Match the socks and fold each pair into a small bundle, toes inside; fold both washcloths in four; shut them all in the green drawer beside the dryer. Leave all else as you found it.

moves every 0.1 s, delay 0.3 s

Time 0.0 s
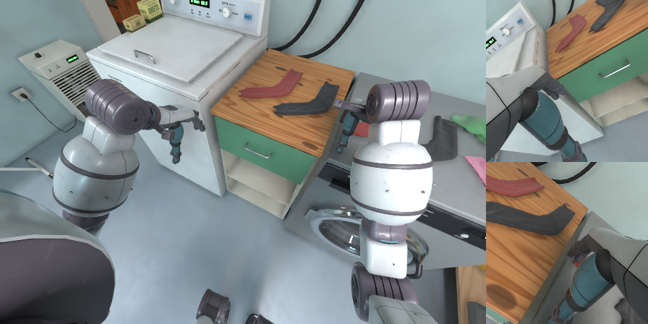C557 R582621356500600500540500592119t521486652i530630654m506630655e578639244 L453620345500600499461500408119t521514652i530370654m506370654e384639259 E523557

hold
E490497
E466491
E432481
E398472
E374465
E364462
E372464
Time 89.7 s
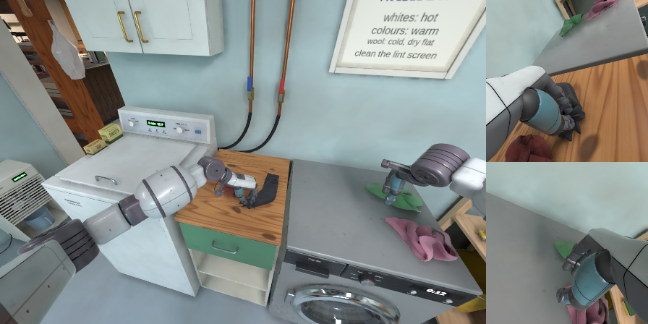C538 R629629368500600500555500583036t521530653i530586654m506586654e662566240 L503665391511599504406512469000t521452654i530432655m505436655e388614308 E509537

L501499500500500501500
L502495501499500503500
L505489502498499504500
L506485503498498506500
L508483504497496508500
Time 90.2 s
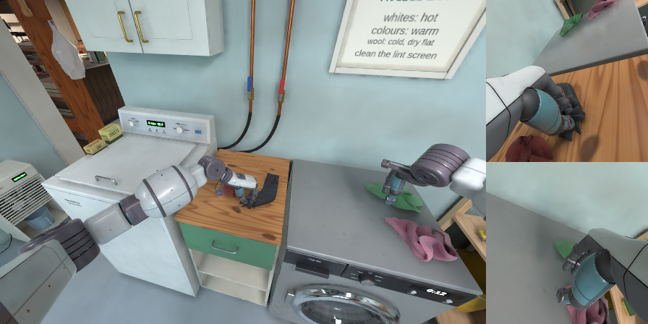C538 R629629368500600500555500583036t521530653i530586654m506586654e662566240 L503664391510599504406511469000t521452654i530432655m505436655e388614308 E509537

L509484505496494509500
L512485507495493510500
L512487509496493510500
L512489508497495508500
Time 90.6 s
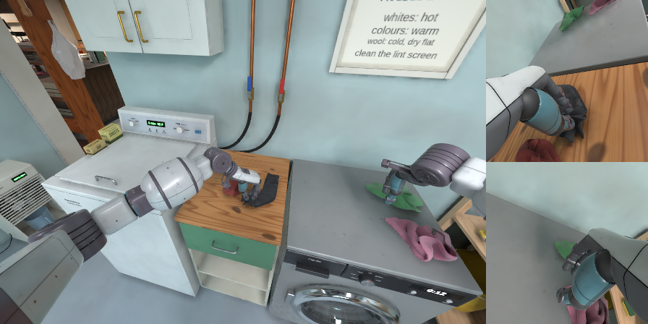C538 R629629368500600500555500583036t521530653i530586654m506586654e662566240 L505659392501600500406501465000t521453654i530432655m505436655e391611313 E509537

L509493506498496506500
hold
L501499501500499502500
L499500500
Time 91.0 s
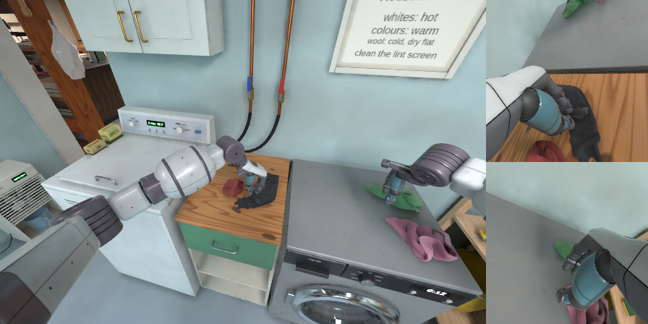C538 R629630368500600500555500583036t521530653i530586654m506586654e662566239 L509654395490599495410488457000t521453654i530432655m505436655e399606320 E509537

R500500500 L500500500500500500500
hold
hold
hold
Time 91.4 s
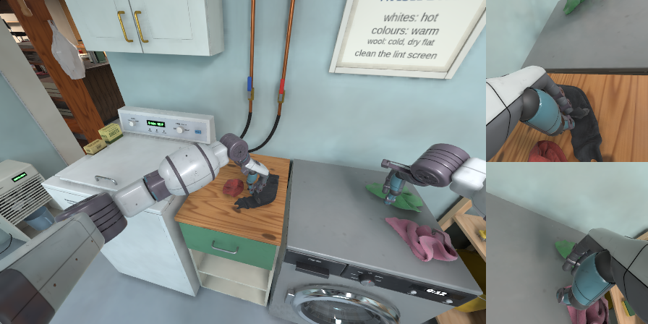C538 R629629368500600500555500583036t521530653i530586654m506586654e662566240 L510653396487599494411486456000t521453654i530432655m505436655e402605322 E509537

L503498502499498502500
L506497504497496504500
L511496507496494506500
L513497509495492508500
L516497511494490510500
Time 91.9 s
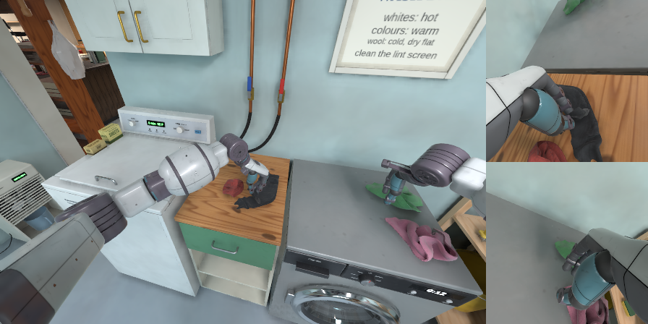C538 R629629368500600500555500583036t521530653i530586654m506586654e662566240 L510653396487599494412485455000t521453654i530432655m505436655e403605323 E509537

L517497512493489511500
L518500513493489510500
L518501514493489510500
L518505514493488509500
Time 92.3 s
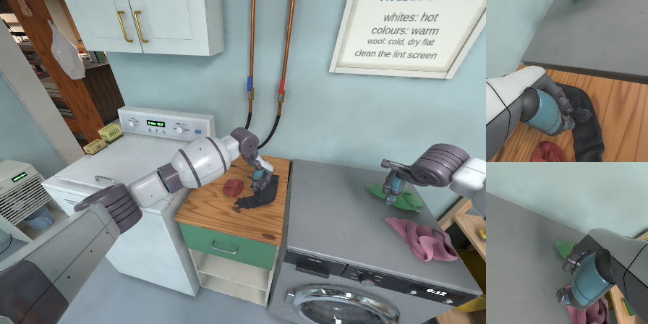C538 R629629368500600500555500583036t521530653i530586654m506586654e662566240 L514652399478596485419473448000t521453654i530432655m505436655e413601328 E509537

L519507514493488509500
L519510514493488508500
L519511514493489508500
L517513513494490507500
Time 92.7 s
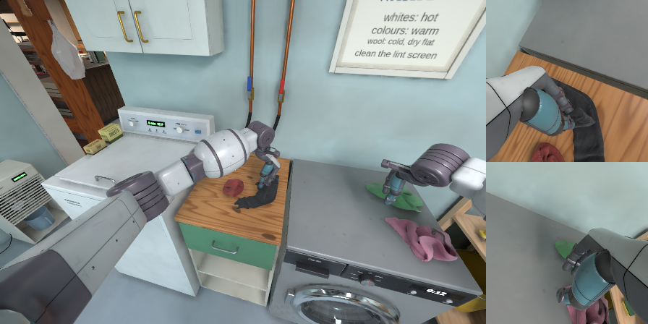C538 R629629368500600500555500583036t521530653i530586654m506586654e662566240 L521652403469590470433457440000t521453654i530432655m505436655e431596334 E509537

L515514512494491506500
L513514511495493504500
L511514509496494503500
L508513507498496503500
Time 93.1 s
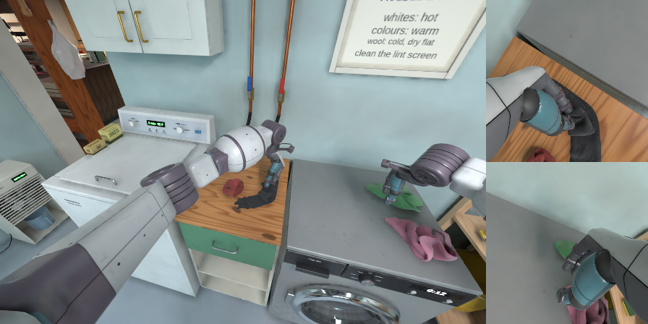C538 R629630368500600500555500583036t521530653i530586654m506586654e662566240 L528656408465583456448444436000t521453654i530433655m505436655e452591337 E509537

L506509505499497503500e530486497
L503504503
hold
hold
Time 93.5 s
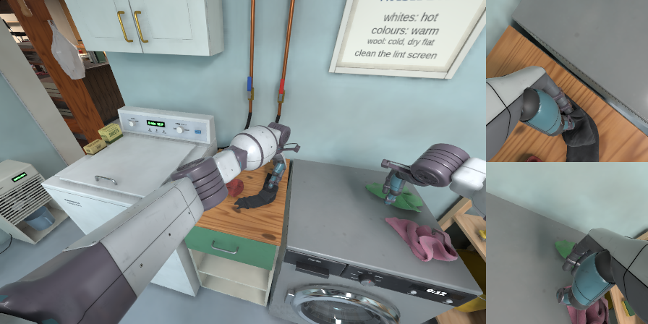C538 R629630368500600500555500583036t521530653i530586654m506586654e662566240 L532661411466577447457436436000t521453654i530433655m505436655e472585335 E509537

hold
hold
hold
L500499499t503476491i500512495m501506496
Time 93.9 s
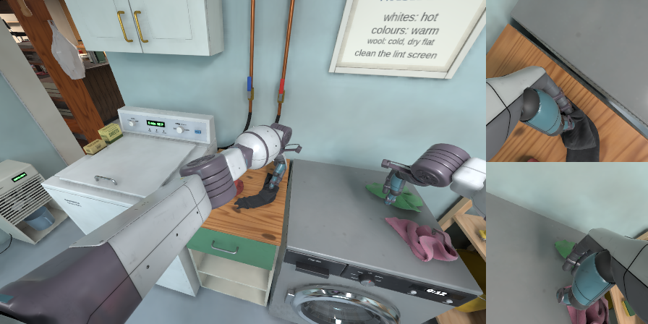C538 R629629368500600500555500583036t521530653i530586654m506586654e662566239 L533662412465577446459436436000t521453654i530433655m505436655e475582335 E509537

L499498498t502493496i500500498m500495498e495497502
L499497498t501508499i500489500m500485500e494496503
Lt501512499i499487500m500487499e495495503
L499499499t500514500i499487500m501486500
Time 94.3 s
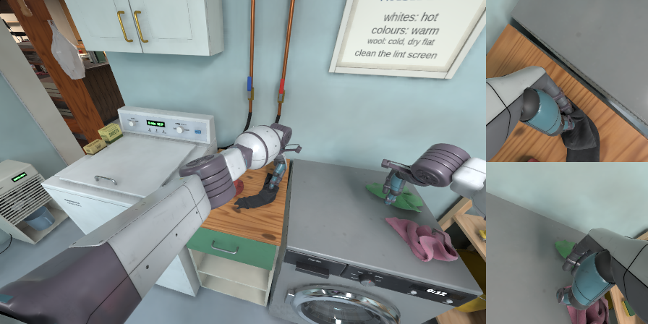C538 R629629368500600500555500583036t521530653i530586654m506586654e662566239 L533662412465577446459436435000t521453654i530433655m505436655e475583335 E509537

L499499499t500508500i500494500m500495500
L500496500t500502500i500499500e495495503
L501494502e503489502
L503489505e512485501
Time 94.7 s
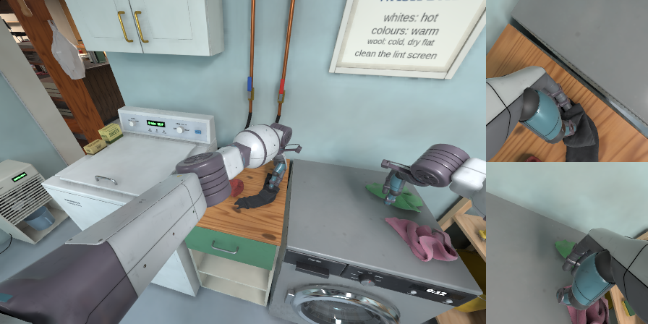C538 R629630368500600500555500583036t521530653i530586654m506586654e662566240 L533661411465577446459436435021t522463653i530420654m506421654e473582336 E509537

L506487508i500501500e520485499
L507489508
L505490508
L505489507
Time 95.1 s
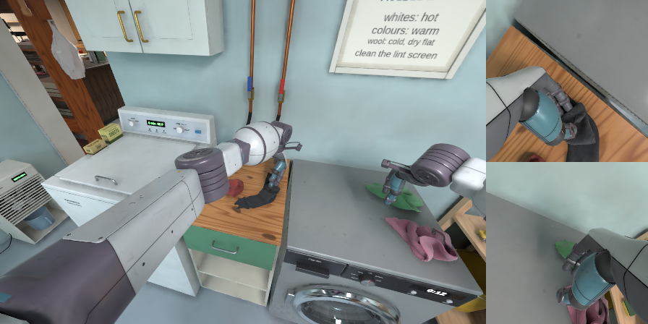C538 R629629368500600500555500583036t521530653i530586654m506586654e662566239 L533659412465577446459436435025t522465653i530419654m505419654e473578337 E509537

L502493504500500500500
L501498501
hold
hold
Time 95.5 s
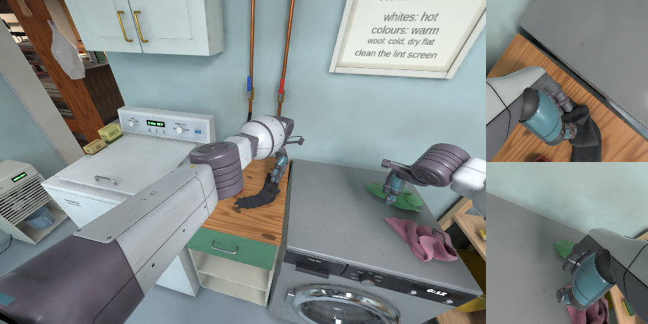C538 R629629368500600500555500583036t521530653i530586654m506586654e662566239 L535654415465577446459436435025t522465653i530420654m505419654e483573335 E509537

hold
L498496500502502498500t500504500i500495500m500496500
L495491497503504497500t500508500i500492500m500492500
L489487493505506495500i500492500
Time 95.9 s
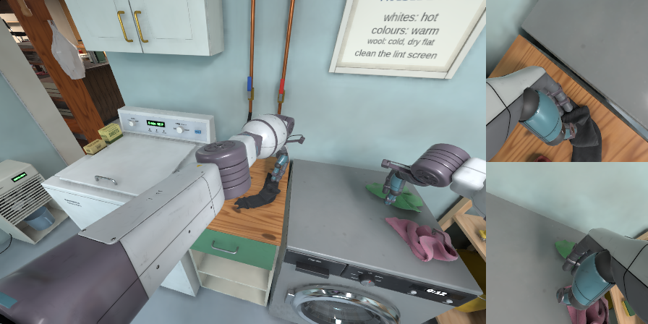C538 R629629368500600500555500583036t521530653i530586654m506586654e662566239 L536653416465577446459436436025t522465653i530420654m505419654e486572334 E509537

L487485489507508493500t500505500
L484483487509510492500
L482484484510512491500e425504504
L481487483510512490500
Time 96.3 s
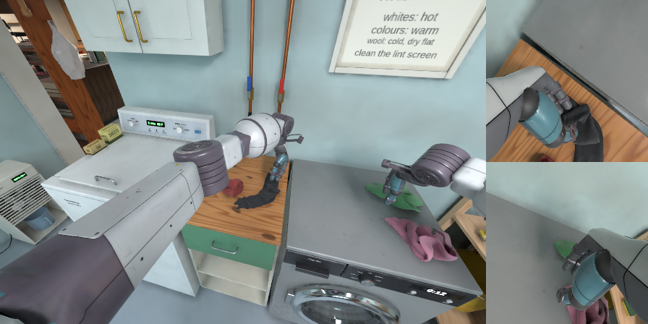C538 R629629368500600500555500583036t521530653i530586654m506586654e662566239 L534651414465580451453440435038t521471653i530413654m505413654e468575339 E509537

L478491482509512490500
L476497482508512489500
L474500482507513489500
L473503481506514488500
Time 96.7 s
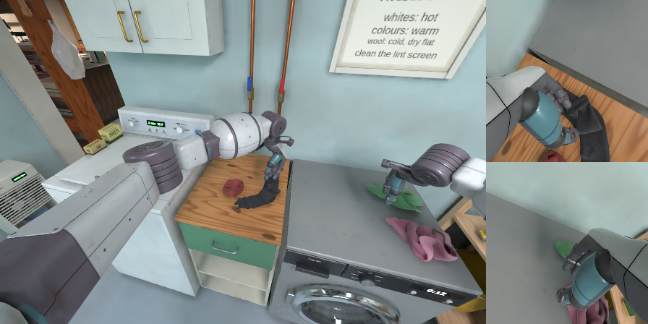C538 R629629368500600500555500583036t521530653i530586654m506586654e662566240 L528645410468590469437456436041t521473653i530411654m505411654e438577341 E509537

L472504480505514488500
L470508480505513488500
L469510480505513488500e447513475
L469513480505513489500
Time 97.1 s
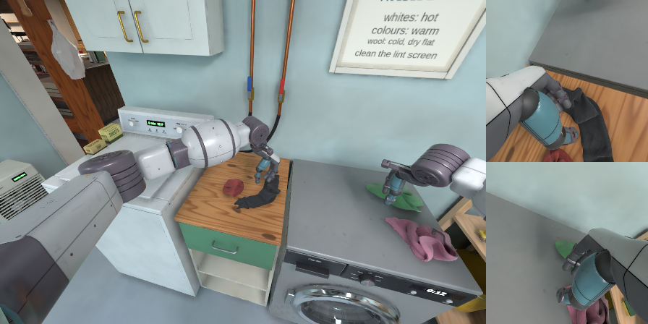C538 R629630368500600500555500583036t521530653i530586654m506586654e662566239 L519645403478596484421473445041t521473653i530411654m505411654e414582336 E509537

L471514481505511490500
L476513485504509492500
L483510489503507494500
L491506494
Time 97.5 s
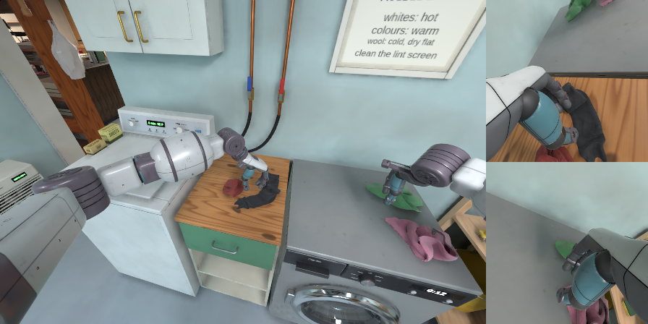C538 R629629368500600500555500583036t521530653i530586654m506586654e662566239 L507648395491600495409490460041t521473653i530411654m505411654e393588327 E509537

hold
L500501500
hold
hold
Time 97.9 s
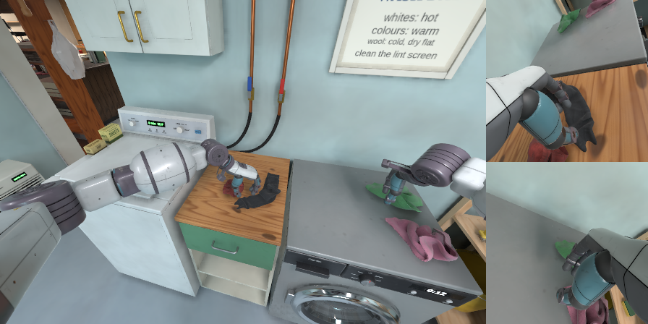C538 R629629368500600500555500583036t521530653i530586654m506586654e662566240 L500653391500600501405500469041t521473653i530411654m505411654e383591319 E509537

L501506499
L502513499
L503518498
L503516499
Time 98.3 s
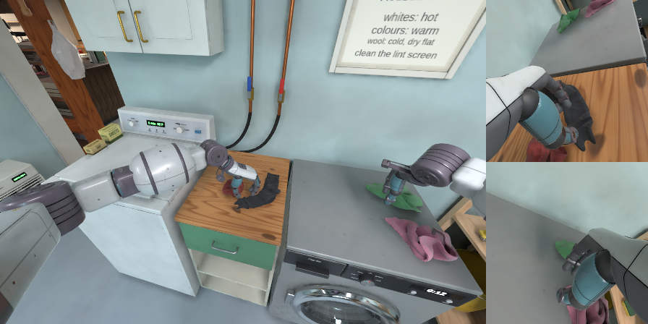C538 R629629368500600500555500583036t521530653i530586654m506586654e662566239 L500653391500600500405500469041t521473653i530411654m505411654e383592319 E509537

L503516498
L502515498
L501510498
hold
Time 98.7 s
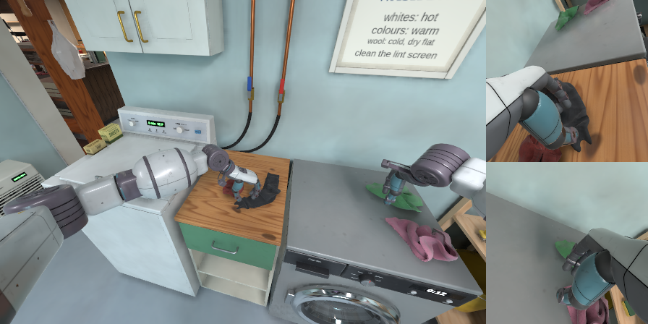C538 R629629368500600500555500583036t521530653i530586654m506586654e662566239 L501658390500600500405500469041t521473653i530411654m505411654e384594319 E509537

hold
hold
L500504500
L500506500
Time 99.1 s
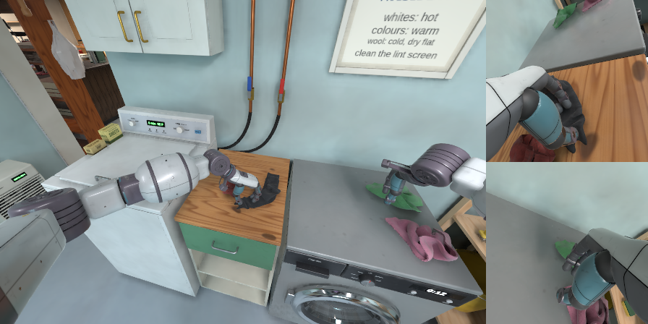C538 R629629368500600500555500583036t521530653i530586654m506586654e662566239 L502663390500600500405500469041t521473653i530411654m505411654e385596318 E509537

L500508500
L500507500
L500505500
hold
hold
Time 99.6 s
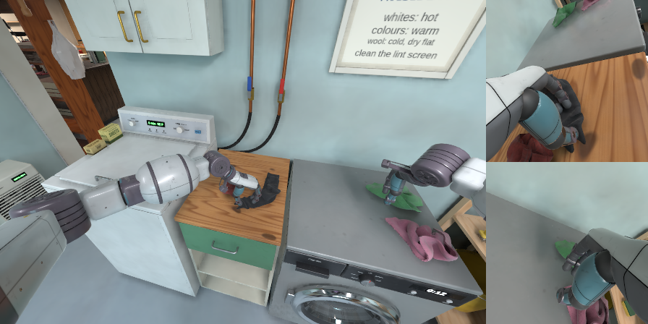C538 R629629368500600500555500583036t521530653i530586654m506586654e662566239 L501664390500600500405500469041t521473653i530411654m505411654e385597318 E509537

hold
L500502500t500497500i500502500m500503500
L500503500t500496500i500504500m500505500
L501503500t500496500
L501503500t500496500i500504500m500505500
L502503501i500504500m500504500
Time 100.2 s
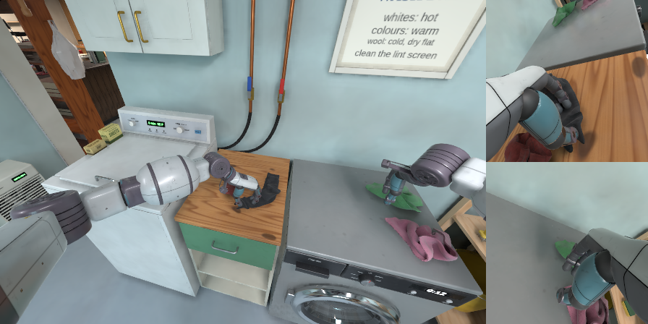C538 R629629368500600500555500583036t521530653i530586654m506586654e662566240 L502665390500600500405500469040t521473653i530411654m505412654e385598318 E509537

L502503501t500497500m500504500
L502503501t500497500i500504500m500504500
L502503501t500496500i500504500m500504500
L502503501t500496500m500504500
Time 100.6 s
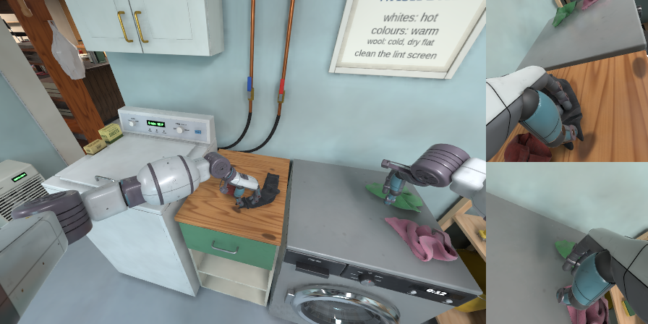C538 R629630368500600500555500583036t521530653i530586654m506586654e662566240 L502666390500600500405500468031t521468653i530416654m505418654e386598318 E509537

L502503501t500496500i500504500m500505500e502498502
L502503501t500496500i500504500e501498502
Re500496501 L502503501t500496500m500505500
L502503501t500496500i500504500m500505500
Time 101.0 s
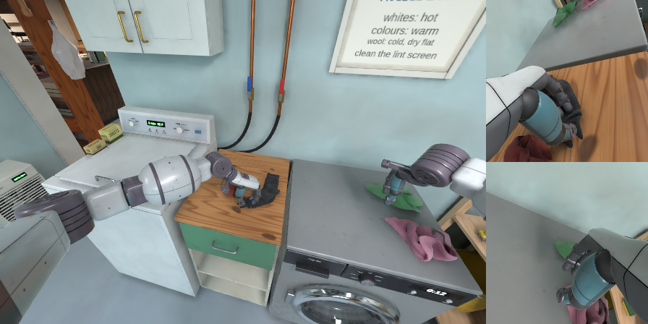C538 R629629368500600500555500583036t521530653i530586654m506586654e662566240 L503665390500600500405500469023t521465653i530420654m506422654e387598319 E509537

L502503501t500496500i500504500
L502503501t500496500m500505500
Lt500495500i500504500m500505500
L501503501t500495500m500505500
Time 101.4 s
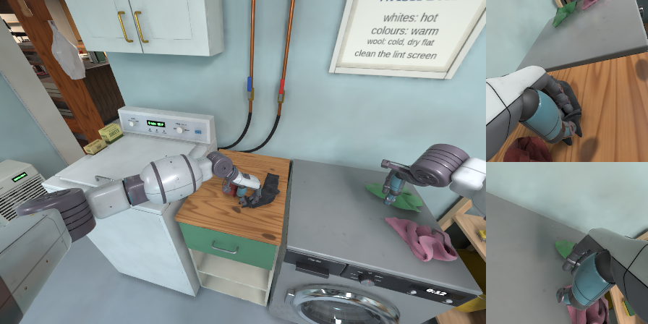C538 R629629368500600500555500583036t521530653i530586654m506586654e662565240 L504666391500600500405500469015t521461653i530424654m506428654e388597320 E509537

Lt500495500i500504500m500505500
Lt500495500i500504500m500505500
Lt500494500i500504500m500505500
L499503500t500498499i500504500
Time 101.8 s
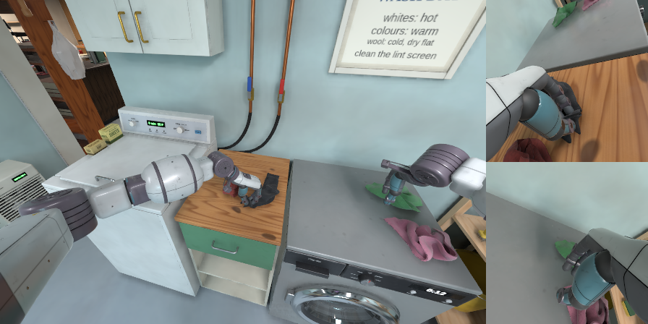C538 R629630368500600500555500583036t521530653i530586654m506586654e662565240 L505666391500600500405500469005t521457653i529429654m505434654e388597320 E509537

Li500505500m500502499
Li500506500
Li500506499
L499500500t501493498i500503498m501502499
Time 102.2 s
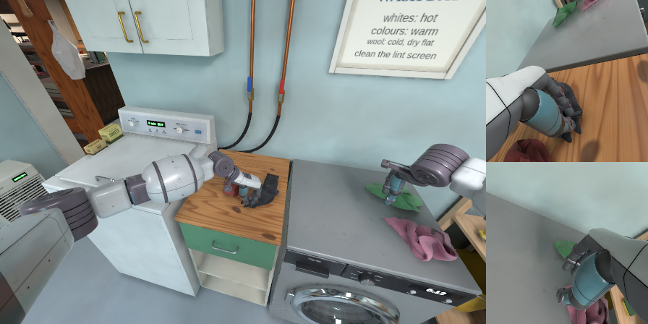C538 R629630368500600500555500583036t521530653i530586654m506586654e662565240 L505666391500600500405500469001t521456654i529432655m505437655e388597320 E509537

L500496501499500502500t502483495i500509496m501506498
L501490502499499503500t503473491i499515493m501509496
L504485504499498504500t503470489i499518492m501510495
L506483504498496505500
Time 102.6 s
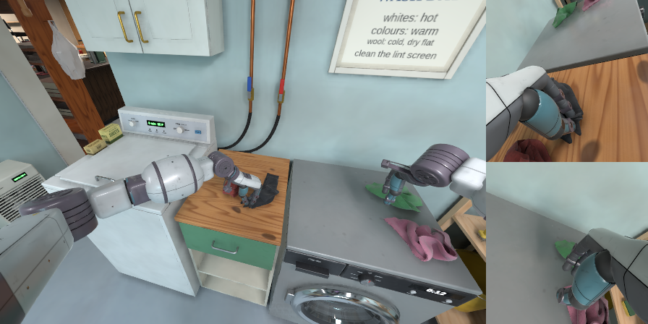C538 R629630368500600500555500583036t521530653i530586654m506586654e662565240 L505665391500600500405500469001t521457654i530435655m505437655e388597320 E509537

L508484504497494506500m501510495
L509485506497493506500i500519492
L510487508497492507500
L510489508498493506500
